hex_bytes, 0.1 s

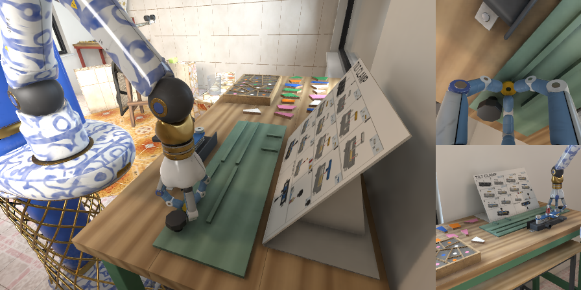R -86 379 359, -1 100 0, 98 1 -19, 22, tips 0 -20 132, 17 9 132, -16 9 132. Base. Camera 1246, -3 52 85, 100 6 0

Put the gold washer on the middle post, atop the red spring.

8057FD7C6800800800F30800800800800800800800800800800800800
